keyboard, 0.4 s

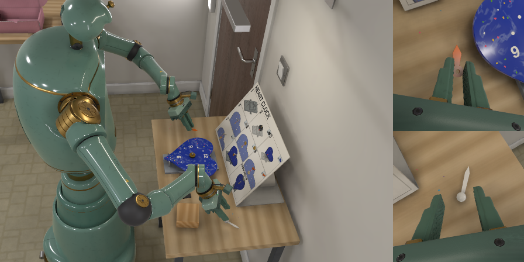R 190 1196 841, 56 82 -8, -16 1 -99, 39. L 57 1184 1263, 49 84 -23, -42 0 -91, 13. Base. Camera 1252, 5 69 72, 100 -7 0

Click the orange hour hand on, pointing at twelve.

L> d6 r24 s82 i1 q14 x13
